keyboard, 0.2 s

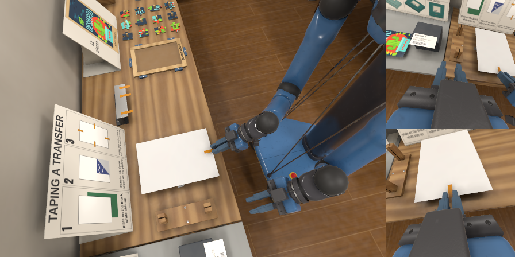R 40 833 340, -79 59 -18, -22 0 98, 11. L 140 725 110, -79 58 -18, -21 1 98, 24. Base. Camera 883, -5 89 46, 100 6 0

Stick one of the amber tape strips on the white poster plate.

R> f4 w1 q1 z10
